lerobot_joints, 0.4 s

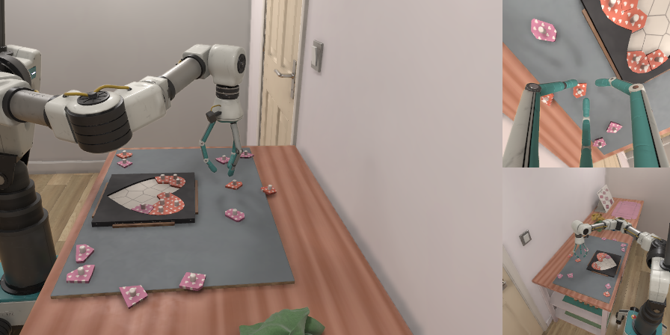R joints 100 41 -78 101 92 -102 -57, 646 -180 72, -2 0 -100, -45 89 1, 42, tips 0 -27 200, 24 14 199, -24 14 199. Torso joints 208. Base. Camera 568 -1173 535, 14 90 -42, 99 -13 4
{"j1.pos": 99.9, "j2.pos": 40.7, "j3.pos": -78.0, "j4.pos": 100.6, "j5.pos": 92.4, "j6.pos": -101.9, "j7.pos": -57.0, "grip.pos": 24, "thumb_x.pos": 0.0, "thumb_y.pos": -26.9, "thumb_z.pos": 199.6, "index_x.pos": 24.0, "index_y.pos": 13.8, "index_z.pos": 199.4, "middle_x.pos": -23.6, "middle_y.pos": 13.7, "middle_z.pos": 199.3, "t1.pos": 208.3, "forward.pos": 0.0, "left.pos": 0.0, "turn_left.pos": 0.0}

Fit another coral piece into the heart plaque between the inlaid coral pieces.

{"j1.pos": 99.6, "j2.pos": 36.8, "j3.pos": -78.4, "j4.pos": 94.3, "j5.pos": 89.9, "j6.pos": -100.9, "j7.pos": -59.6, "grip.pos": 24, "thumb_x.pos": 0.0, "thumb_y.pos": -26.7, "thumb_z.pos": 199.6, "index_x.pos": 24.0, "index_y.pos": 14.0, "index_z.pos": 199.4, "middle_x.pos": -23.2, "middle_y.pos": 13.6, "middle_z.pos": 199.3, "t1.pos": 208.4, "forward.pos": 0.0, "left.pos": 0.0, "turn_left.pos": 0.0}
